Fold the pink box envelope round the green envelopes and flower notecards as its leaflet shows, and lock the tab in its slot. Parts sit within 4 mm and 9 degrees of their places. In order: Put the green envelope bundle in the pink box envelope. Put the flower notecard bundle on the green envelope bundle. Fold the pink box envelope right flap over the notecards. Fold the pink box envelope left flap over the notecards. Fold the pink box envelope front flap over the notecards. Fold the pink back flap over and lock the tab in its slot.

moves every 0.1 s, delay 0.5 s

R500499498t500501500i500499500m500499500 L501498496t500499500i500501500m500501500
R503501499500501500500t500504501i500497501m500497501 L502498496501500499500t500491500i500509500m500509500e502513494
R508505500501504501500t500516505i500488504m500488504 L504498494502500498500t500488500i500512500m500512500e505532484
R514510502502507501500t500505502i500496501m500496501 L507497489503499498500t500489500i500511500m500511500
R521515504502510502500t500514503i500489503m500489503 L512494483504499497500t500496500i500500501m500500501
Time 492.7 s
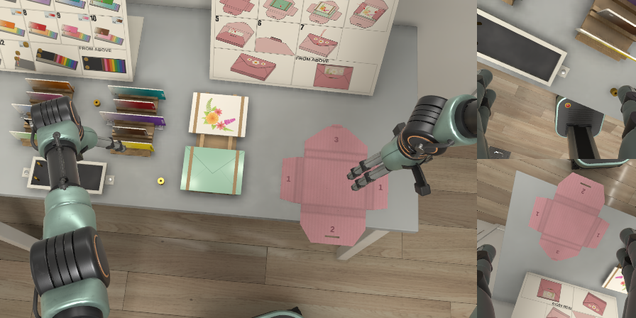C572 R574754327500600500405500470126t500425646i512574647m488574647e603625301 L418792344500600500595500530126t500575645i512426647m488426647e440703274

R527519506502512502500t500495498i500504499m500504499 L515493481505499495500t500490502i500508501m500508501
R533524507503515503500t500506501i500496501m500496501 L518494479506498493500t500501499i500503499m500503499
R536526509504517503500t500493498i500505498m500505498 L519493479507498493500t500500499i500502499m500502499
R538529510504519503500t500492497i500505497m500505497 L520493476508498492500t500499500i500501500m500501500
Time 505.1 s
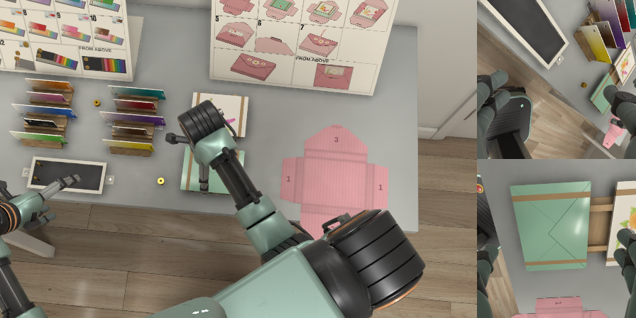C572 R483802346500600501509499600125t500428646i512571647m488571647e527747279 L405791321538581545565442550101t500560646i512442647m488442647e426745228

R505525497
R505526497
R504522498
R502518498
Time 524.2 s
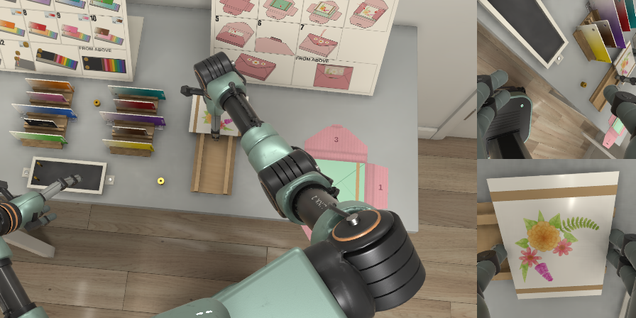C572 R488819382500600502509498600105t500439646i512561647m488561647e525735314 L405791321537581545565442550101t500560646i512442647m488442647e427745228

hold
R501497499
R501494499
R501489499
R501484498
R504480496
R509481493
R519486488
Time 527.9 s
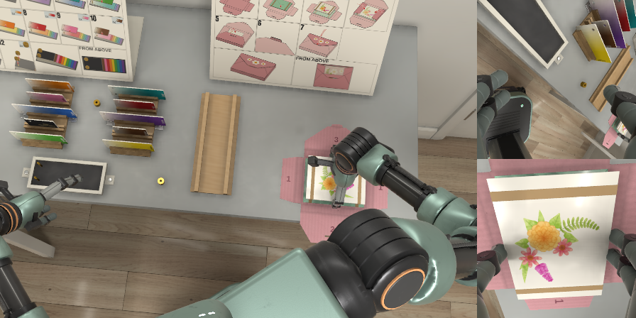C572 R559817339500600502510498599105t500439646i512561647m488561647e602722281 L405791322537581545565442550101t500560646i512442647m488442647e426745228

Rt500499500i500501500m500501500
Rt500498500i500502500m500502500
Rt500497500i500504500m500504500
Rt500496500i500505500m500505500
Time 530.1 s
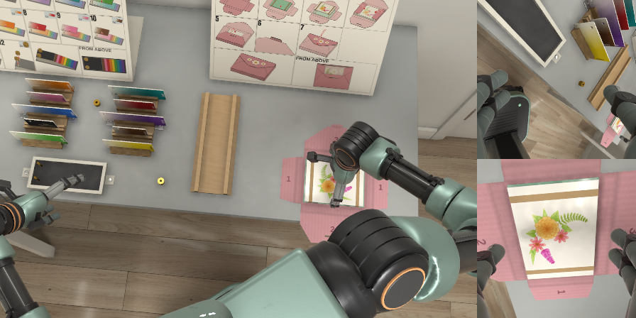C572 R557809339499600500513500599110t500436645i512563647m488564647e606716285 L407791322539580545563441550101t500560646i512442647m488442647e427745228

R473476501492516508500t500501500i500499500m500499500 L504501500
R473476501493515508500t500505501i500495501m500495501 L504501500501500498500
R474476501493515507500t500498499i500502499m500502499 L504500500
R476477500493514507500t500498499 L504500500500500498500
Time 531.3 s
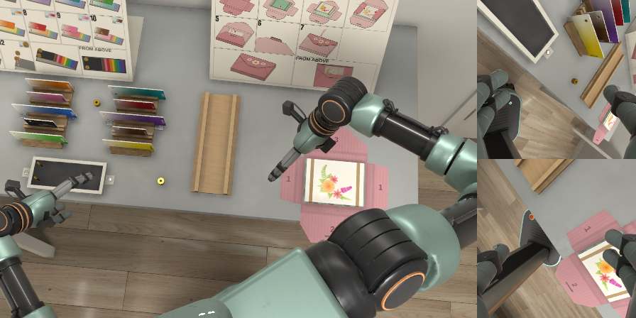C572 R527782340466592482560536572101t500440645i512558646m488558646e606708301 L412793323543577547560437550101t500560646i512442647m488442647e429745229

hold
L499499498
R499500498
hold
R500499499
hold
B500500499
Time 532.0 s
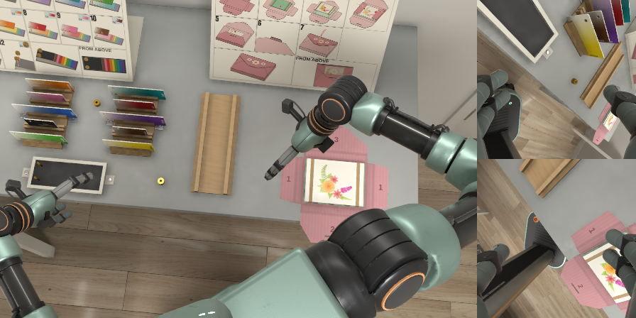C572 R526781340464592482561538570101t500440645i512559646m488558647e607707302 L412793323543577547560437549101t500560646i512442647m488442647e429745229

B498496492
B494488480
B489479465
L505497499500500500500 B485472451
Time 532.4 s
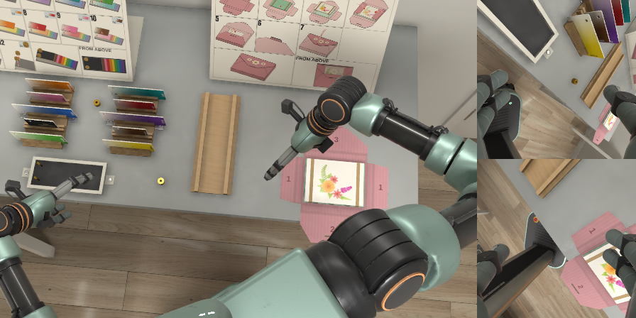C572 R526781340464592482561538570101t500440645i512559646m488558647e606708301 L412793323543577547560437549101t500560646i512442647m488442647e429745229

L506497500 B481466439
B478461429
B476458425
B475458423
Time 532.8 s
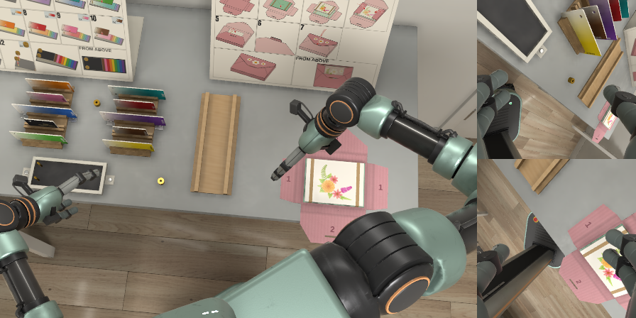C572 R532781340464592483564537567101t500440645i512559646m488558647e610707299 L417794326546577545561436547101t500560646i512442647m488442647e431745230

B475458424
B477461427
B481466438
B484472448
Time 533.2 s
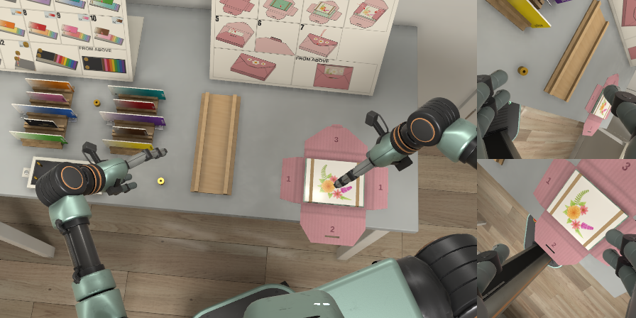C572 R570781333461592490575538555101t500440645i512559646m488558647e636707281 L454793340553577536568436536101t500560646i512442647m488442647e448746242

B488479462
B493487476
hold
L497500500
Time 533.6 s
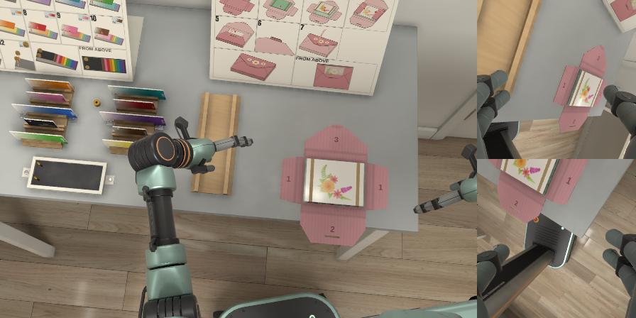C572 R611781316460591498584538538101t500440645i512559646m488558647e664707251 L499793347559577524575437521101t500560646i512442647m488442647e472745253

hold
hold
hold
hold
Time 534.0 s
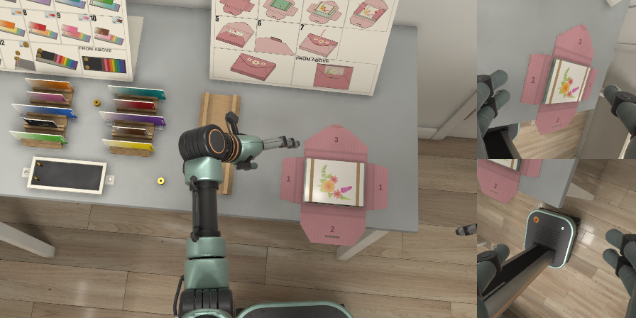C572 R628781305460591502588538530101t500440645i512559646m488558647e677708232 L520793347561577518576437513101t500560646i512442647m488442647e486745257

hold
hold
hold
R494501504500502501500 L499500499
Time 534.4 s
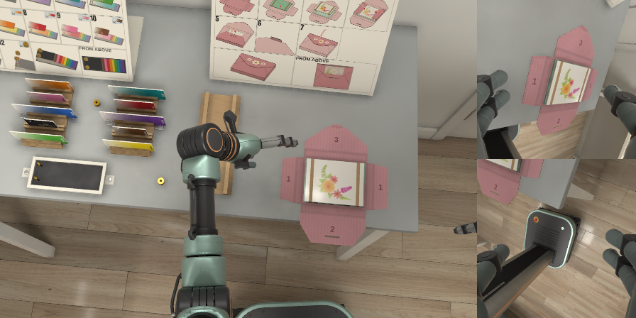C572 R627781306460592502588538530101t500440645i512559646m488558647e677708231 L519793348561577518576436513101t500560646i512442647m488442647e486745258

R490503509499505503500 L501500499500500499500
R482506516498510506500 L504500498499500498500
R476509523498513508500 L505500499499500498500
R470512528498515509500 L505501499499500497500
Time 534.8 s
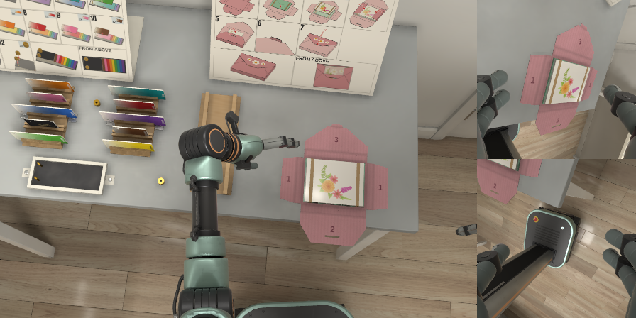C572 R627781305460592502588538530101t500440645i512559646m488558647e677707231 L520793348561577518576436513101t500560646i512442647m488442647e487745257

R468512530498516510500 L505502499
R468512530497516510500 L505502499499500497500
R468512530497517510500 L506502499499500497500
R468512531498517510500 L505501499499500497500
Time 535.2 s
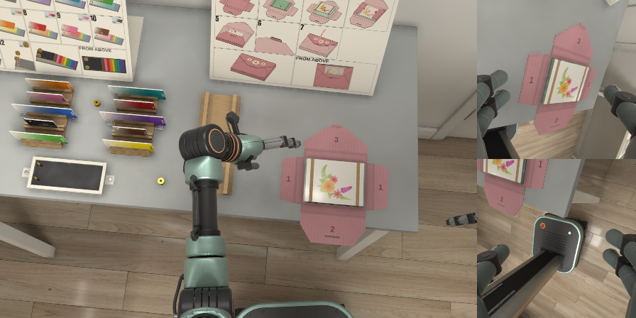C572 R622783310455589505588544520101t500440645i512559646m488558647e671717231 L521793348562576518575435514101t500560646i512442647m488442647e487745258

R469512530498516510500 L505501499500500497500
R469512529498516510500 L506501498500500497500
R471511526498515509500 L506502498499500498500
R479508520499511507500 L504501498499500498500
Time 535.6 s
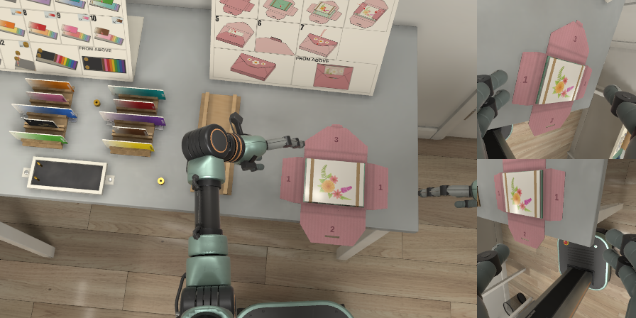C572 R609788323444582512583556499101t500440645i512559646m488558647e653734236 L523794348565574517572433515101t500560646i512442647m488442647e488745258

R486505514499508504500 L502500499
R493502506499504502500 L501499499
hold
hold
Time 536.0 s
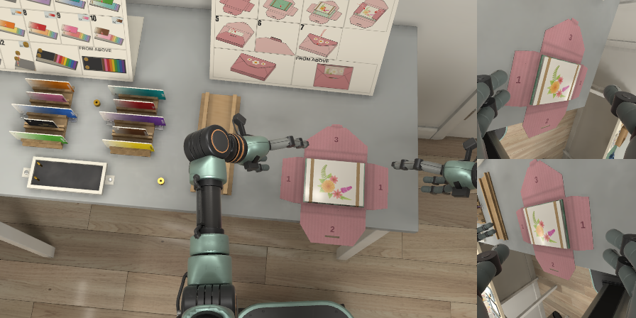C572 R596793336437574523571567479101t500440645i512559646m488558647e637743243 L526795347568571516570430515101t500560646i512442647m488442647e488745259

hold
hold
hold
R501499499
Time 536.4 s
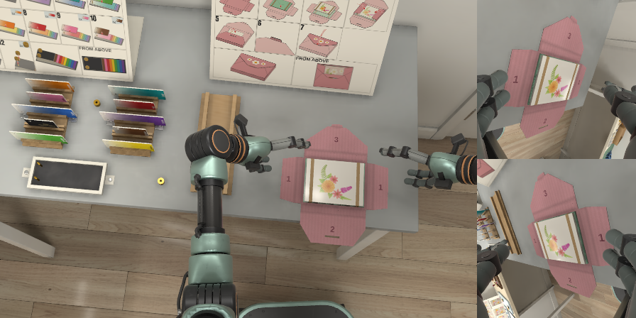C572 R591796341435571527565571471101t500440645i512559646m488558647e630745246 L527796347569571516569429516101t500560646i512442647m488442647e489745259

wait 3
R499502499501500501500 L505501497501500497500
R499507498502500503500 L511503493501500494500
R498514498503501506500 L522507488502500490500
R498518498504500507500 L530509485503501486500
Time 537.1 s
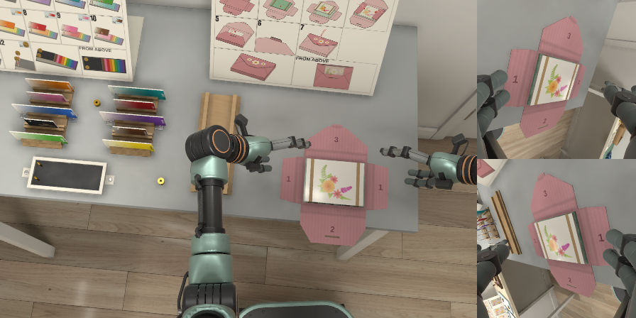C572 R592795341435571528565571472101t500440645i512559646m488558647e631745246 L527796347569571516569429516101t500560646i512442647m488442647e489745259

R498520497504500508500 L535511483504500484500
R498519498504500508500 L534512483504500483500
R498516499503500506500 L529512485504500485500
R498513499 L521513489503500488500
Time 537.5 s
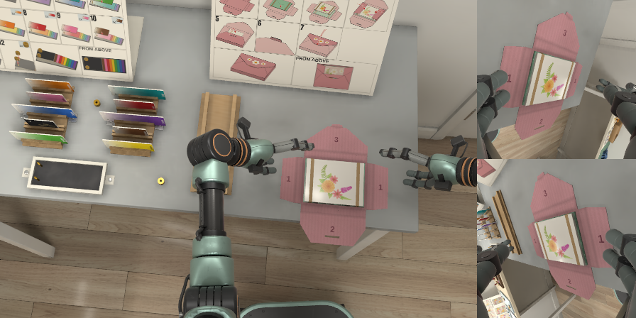C572 R591798341433568529563573473101t500440645i512559646m488558647e630745246 L530796346573567516565425515101t500560645i512442647m488442647e489745258

R498510499501500501500 L512513493502500492500
R498507499 L504511496501500495500
R498504499 L500508498
R499502499 L500505499
